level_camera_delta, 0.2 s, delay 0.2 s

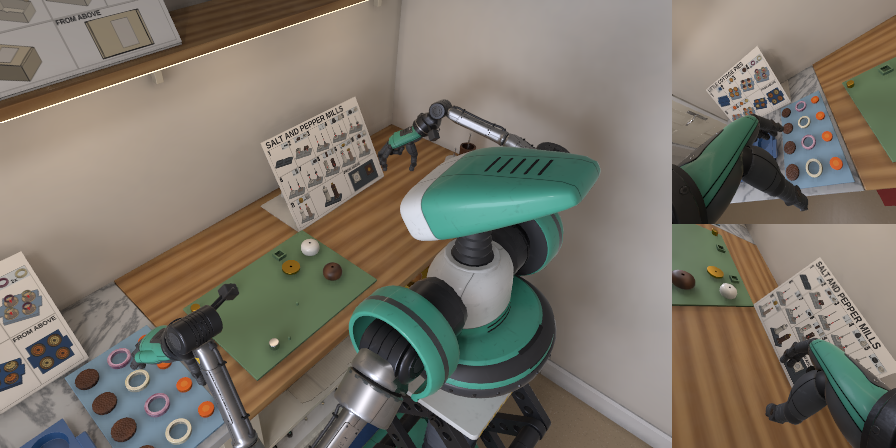R 195 863 1275, 1 100 1, -99 1 12, 66, tips 15 6 124, 23 87 125, 7 87 125, -10 40 66, -21 39 60. L -296 798 521, 0 100 0, 88 0 -47, 96, tips 15 12 123, 21 -106 124, 4 -106 125, -13 -107 122, -28 -104 102. Base. Camera 1037, 0 65 76, 100 0 0

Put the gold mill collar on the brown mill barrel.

R415510445499503501499t500500500i500501500m500500500r500500500l500501500 B500500500
